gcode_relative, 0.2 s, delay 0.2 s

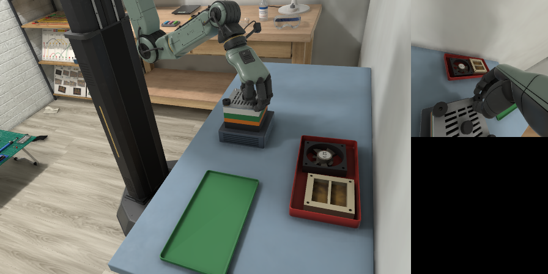R 563 -95 149, 0 1 -100, 81 -58 0, 16, tips 19 39 148, 31 73 149, 8 75 149, -13 51 67. Camera 876 -818 623, -46 66 -60, 86 50 -12

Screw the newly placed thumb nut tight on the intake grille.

G91 G1 X-0.2 Y-0.2 Z0.1 A0.2 B-0.2 C-9.3 S0.6
M100 (thumb) 0.7 -1.0 0.0
